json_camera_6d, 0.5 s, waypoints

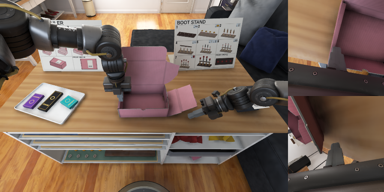R 223 94 636, -75 41 52, 66 53 53, 0. L -109 11 638, 0 64 77, 100 -2 1, 0. Base. Head 0 50. Camera 582, 0 -64 -77
{"right": {"position": [0.223, 0.094, 0.636], "rotation": [0.060, -0.739, 0.672, 0.664, 0.532, 0.526], "gripper": 0.000}, "left": {"position": [-0.109, 0.011, 0.638], "rotation": [-0.022, -0.765, 0.643, 1.000, -0.018, 0.013], "gripper": 0.000}, "base": [0.000, 0.000, 0.000], "head": [-0.001, 0.874]}

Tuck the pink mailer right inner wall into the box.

{"right": {"position": [0.209, 0.035, 0.669], "rotation": [-0.028, -0.769, 0.638, 0.591, 0.502, 0.632], "gripper": 0.037}, "left": {"position": [-0.110, 0.015, 0.644], "rotation": [-0.022, -0.764, 0.645, 1.000, -0.021, 0.009], "gripper": 0.000}, "base": [0.000, 0.000, 0.000], "head": [-0.001, 0.874]}
